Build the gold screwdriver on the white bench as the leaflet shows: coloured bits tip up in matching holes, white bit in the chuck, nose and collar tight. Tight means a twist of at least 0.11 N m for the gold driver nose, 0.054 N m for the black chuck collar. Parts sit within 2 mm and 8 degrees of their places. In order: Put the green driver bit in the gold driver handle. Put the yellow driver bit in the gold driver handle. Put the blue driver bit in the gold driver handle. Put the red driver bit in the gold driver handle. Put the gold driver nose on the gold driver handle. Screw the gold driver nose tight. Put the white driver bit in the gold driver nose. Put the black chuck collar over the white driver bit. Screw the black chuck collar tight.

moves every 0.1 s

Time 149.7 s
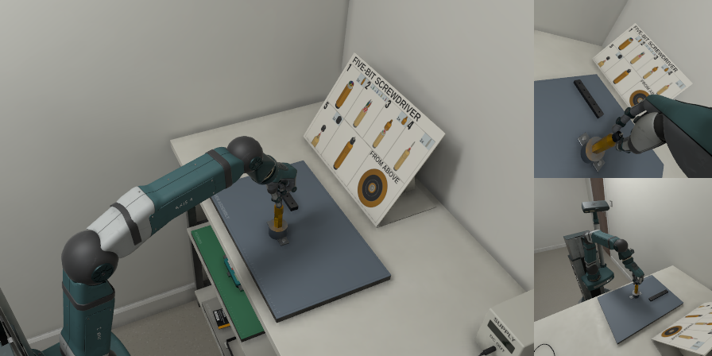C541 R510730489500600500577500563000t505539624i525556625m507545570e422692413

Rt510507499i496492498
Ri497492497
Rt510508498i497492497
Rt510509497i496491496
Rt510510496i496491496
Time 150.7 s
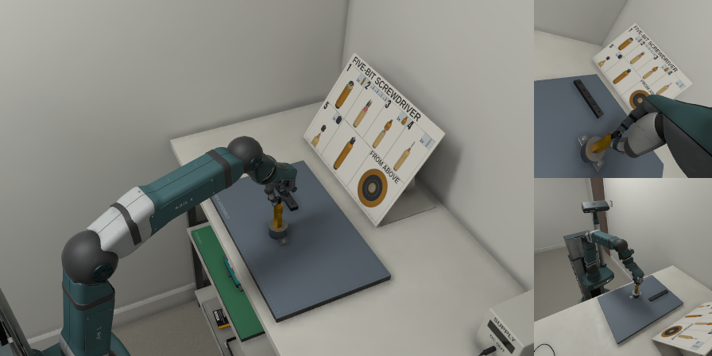C541 R510730489500600500577500563002t516534625i516559626m507545570e422692413

Rt501497499i498505500
Rt501496500i499505500
Rt497497500i502503500
Rt492500500i508500500
Rt487504500i511497500
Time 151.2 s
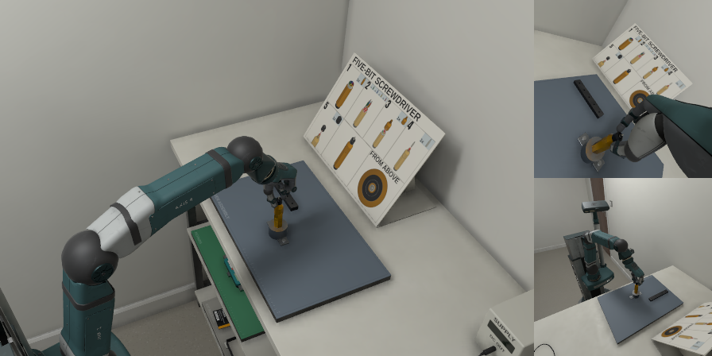C541 R510730489500600500577500563008t511531625i521564626m507545570e422692413

Rt489506500i510495500
Rt496507499i504493499
Rt504510499i498490498
Rt509512498i495488496
Rt510508499i495492497
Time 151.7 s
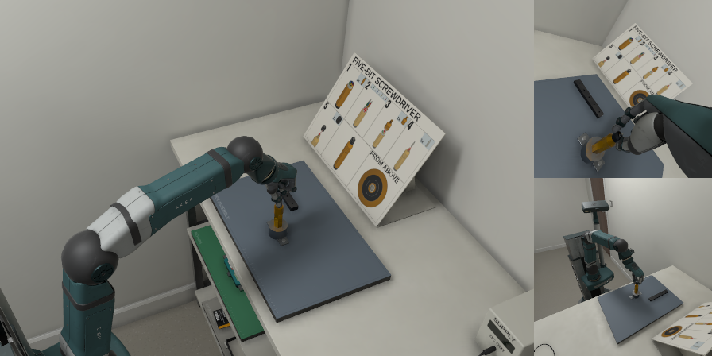C541 R510730489500600500577500563000t506539624i525556625m507545570e422692413

Rt510507499
hold
Rt510509498i497492497
Rt510510497i496491497
Rt510510496i495491496
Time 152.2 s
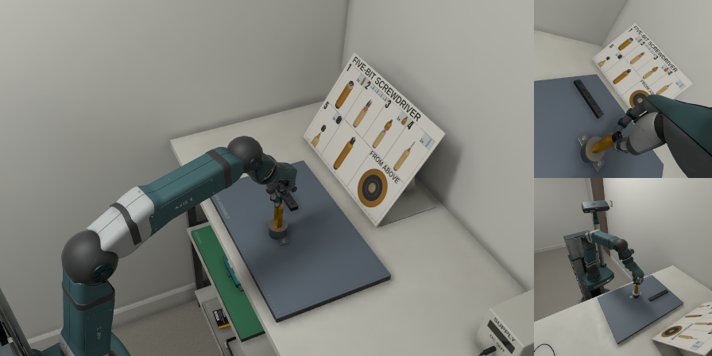C541 R510730489500600500577500563000t509536625i521559626m507545570e422692413

Rt510511496i496490496
Rt509513495
Rt508514495
Rt503500499i498501500
Rt502497500i498503500
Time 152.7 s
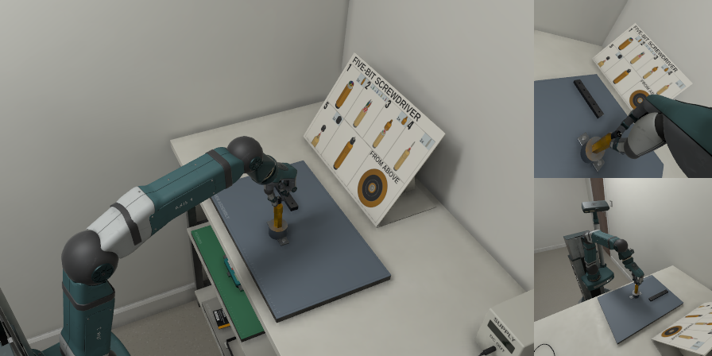C541 R510730489500600500577500563004t516534625i516561626m507545570e422692413

Rt501496500i498505500
Rt499497500i501504500
Rt494499500i506502500
Rt489502500i510498500
Rt488505500i511495500
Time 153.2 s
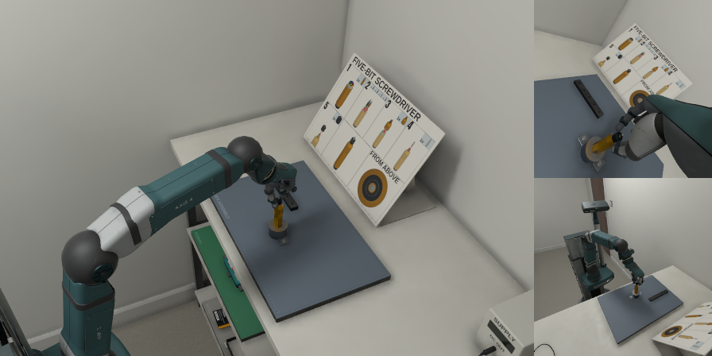C541 R510730489500600500577500563007t508532625i523563626m507545570e422692413

Rt493507499i507494499
Rt501509499i500492499
Rt507512498i495489497
Rt509512498i494488497
Rt510507499i496492497
